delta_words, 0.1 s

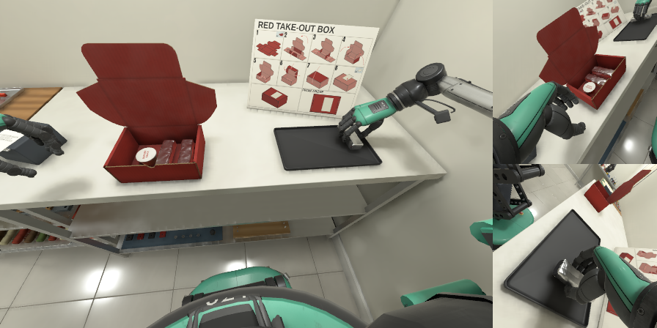R 368 396 422, -1 99 11, -99 0 -11, 35, tips 16 21 124, 21 71 125, 4 71 125, -12 70 122, -27 68 110. L -409 277 214, 23 97 2, -39 11 -91, 41, tips 14 -19 125, 21 -75 126, 4 -75 125, -12 -75 122, -28 -76 109. Base. Head -11 46. Camera 429, 2 79 61, 100 -2 0

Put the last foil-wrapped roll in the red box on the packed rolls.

R left 7 up 38 near 2 close 15t500510498i500493499m500497499r499499500l500500500 L right 0 close 1t500500500i500500500m500500500r500500500l500500500 B500500500 E499500
